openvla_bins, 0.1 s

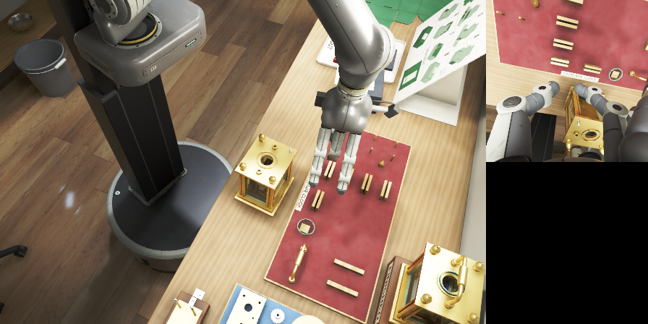R 214 -42 895, 0 56 83, -26 80 -54, 24, tips 0 -25 175, 30 125 157, 0 23 178, -30 123 159. Base. Camera 885, -1 -56 -83

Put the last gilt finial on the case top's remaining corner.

138 129 133 128 112 104 41 128 128 128 128 128 128 128 128 128 128 128 128 128 128 128
